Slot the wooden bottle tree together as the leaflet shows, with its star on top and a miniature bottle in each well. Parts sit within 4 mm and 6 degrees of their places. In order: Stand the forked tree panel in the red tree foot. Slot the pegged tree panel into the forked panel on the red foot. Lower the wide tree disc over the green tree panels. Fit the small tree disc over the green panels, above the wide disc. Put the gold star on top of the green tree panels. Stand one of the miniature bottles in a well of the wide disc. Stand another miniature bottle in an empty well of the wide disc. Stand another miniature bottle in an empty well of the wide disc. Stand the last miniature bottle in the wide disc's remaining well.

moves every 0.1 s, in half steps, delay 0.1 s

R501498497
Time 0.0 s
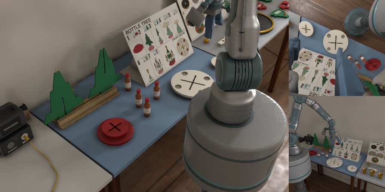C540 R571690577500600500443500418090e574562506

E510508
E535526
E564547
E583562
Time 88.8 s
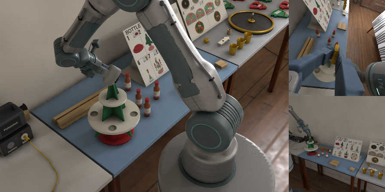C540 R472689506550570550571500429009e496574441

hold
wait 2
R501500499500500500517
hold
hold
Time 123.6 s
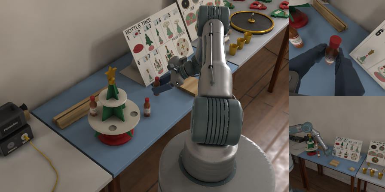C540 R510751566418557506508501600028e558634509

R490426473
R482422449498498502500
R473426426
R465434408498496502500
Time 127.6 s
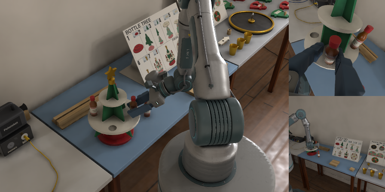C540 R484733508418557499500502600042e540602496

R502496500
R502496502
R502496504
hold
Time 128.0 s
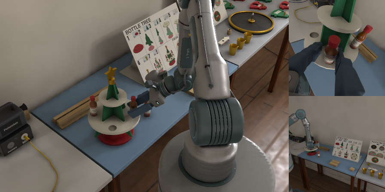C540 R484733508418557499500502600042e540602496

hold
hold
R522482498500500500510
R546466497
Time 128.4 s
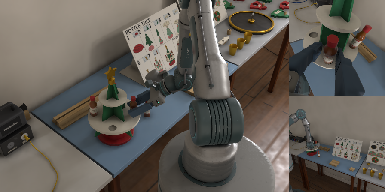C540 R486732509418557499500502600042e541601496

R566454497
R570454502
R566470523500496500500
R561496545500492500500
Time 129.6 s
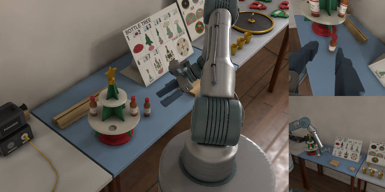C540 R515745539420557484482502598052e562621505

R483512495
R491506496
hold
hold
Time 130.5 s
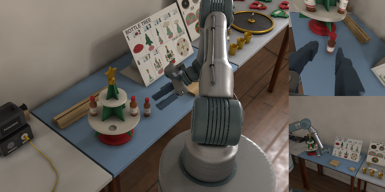C540 R508750538419557484482501598052e557628508

R454530486502500500500
R458528484
R468520484
R480512486
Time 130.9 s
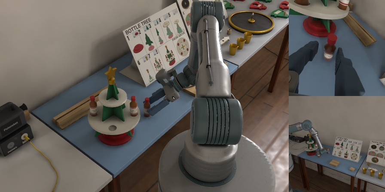C540 R500756536419557484481501598052e552631509

R492504490
R499500496
hold
hold
R500496498500500500472
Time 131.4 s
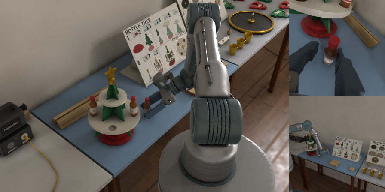C540 R497759535419557485482501598052e550633510

hold
hold
hold
hold
hold
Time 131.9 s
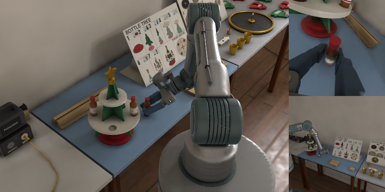C540 R497758535419557484482501598028e550633510

R501498496500500500496
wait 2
R500492498
R500486498
R500478498
R500474498
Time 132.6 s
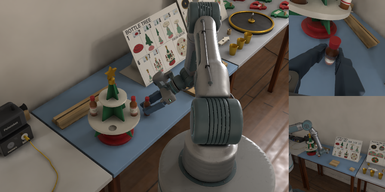C540 R497757535419557484482501598028e550632510

R500476498
R500480498
R500486498
R500490498
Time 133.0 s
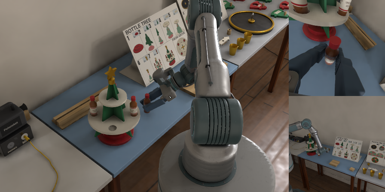C540 R497753535419557484482501598028e550628508

hold
hold
hold
R501470492500496500500
R501440484500490500500
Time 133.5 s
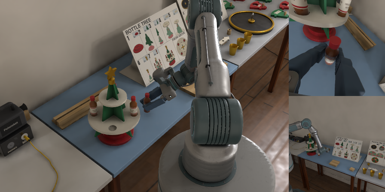C540 R497752535419557484482501598028e550627508

R503416462500474502500
R506410438500458502500
R514414423499446502500
R521424414497440501500
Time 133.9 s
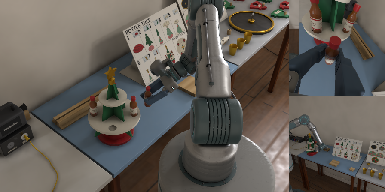C540 R498737528423557471465500594028e549615504

R528434416496438498500
R534438420497438498500
R537436424498438499500
R538434430500438497500
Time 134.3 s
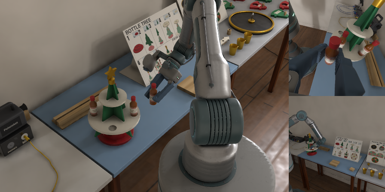C540 R504722510443557440428501569028e544605498

R535430435500436497500
R532428438499436498500
R528428441498438501500
R521430444501438502500
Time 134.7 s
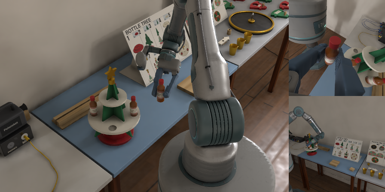C540 R512706495481558421403502525028e534591488

R517434445500438502500
R514440449498438500500
R510450452498438500500
R505458456498438500500
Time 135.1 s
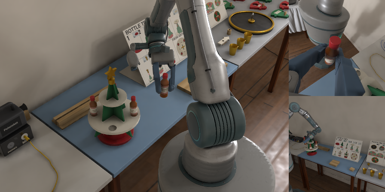C540 R516693484517558420402501479028e524582476

R499470460498440499500
R496482464500440500500
R491496467501440498500
R485506472500442497500
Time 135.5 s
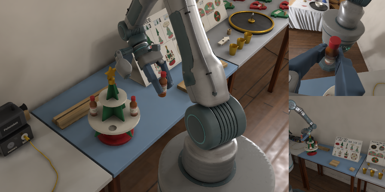C540 R516688477547558434419500442028e516578467

R480516477500442497500
R475526482503442497500
R471532484503442498500
R469538486502442499500
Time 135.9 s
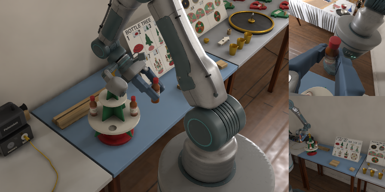C540 R511692472575556466457503410028e500578455

R464542488503440501500
R461544490503440501500
R457546491500442502500
R455548492500442502500
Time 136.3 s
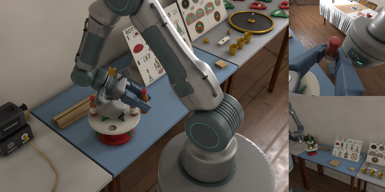C540 R503701470583556499496504400028e490581447

R452550495500440502500
R448548499498440502500
R445542507498442501500
R444538517497442501500
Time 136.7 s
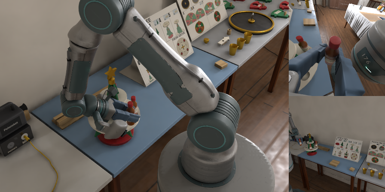C540 R492712470575556535540503408028e478587436

R441534530499442502500
R440530542499444502500
R449530554500452500500
R463532560503462500500
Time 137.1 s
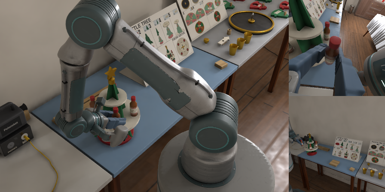C540 R479720475554557562575502434028e471592429

R483528549501476502500
R501522533501490502500
R509514518
R505506508
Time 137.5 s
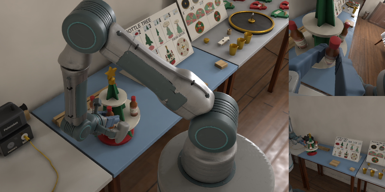C540 R474727485541556572586502449028e468598433

R504500502500500500500
hold
hold
hold
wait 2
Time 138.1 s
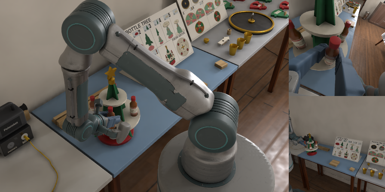C540 R474728486541556572586502449028e467599434

R505498504
hold
hold
hold
R503502501
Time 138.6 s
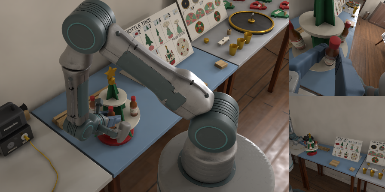C540 R474728487541556572586502449028e467599435

R502506503
R502508503
R503508501
R503508501
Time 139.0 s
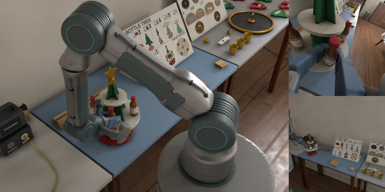C540 R475730487541556572586502449028e467600436

R503506501
R503506501
R502506499
R503508501
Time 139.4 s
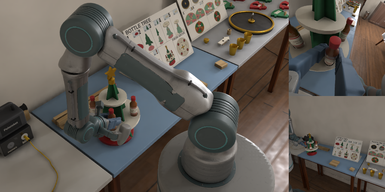C540 R475732487541556572586502449028e466602436

R503506501
hold
hold
hold
R503498501500498500514
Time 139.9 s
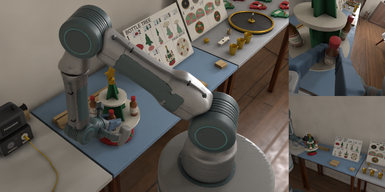C540 R475733487541556572586502449028e465603436

hold
hold
hold
hold
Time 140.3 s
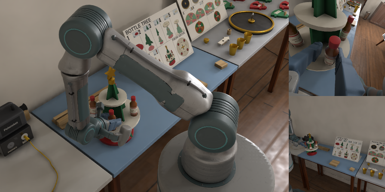C540 R475733487540556572587502450042e465603436

hold
R503498498
R505498497
R502492487
R491480475
R479466459
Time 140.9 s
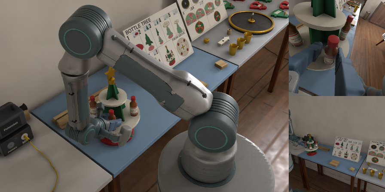C540 R475733486540556572587502450042e465602435

R471454442
R464446431
R460440424
R464444431
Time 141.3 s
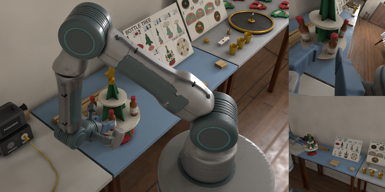C540 R468724474540556573587502450042e467595424

R475458448
R485474469
R492484484
R497490492
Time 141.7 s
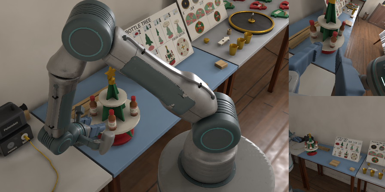C540 R462714462540556572587502450042e471589414

hold
hold
R503498501
hold
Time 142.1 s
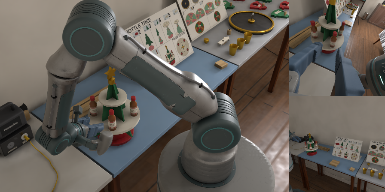C540 R461714461540556572587502450042e471589414

hold
hold
hold
hold
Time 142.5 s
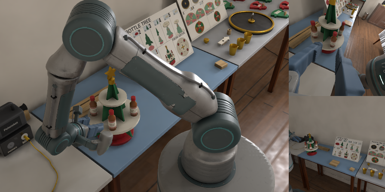C540 R461714461540556572587502450042e471589414

hold
hold
hold
hold
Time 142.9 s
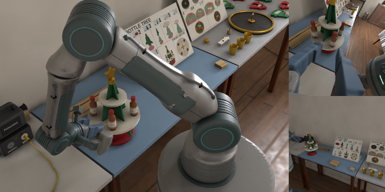C540 R461714461540556572587502450042e471589414

done
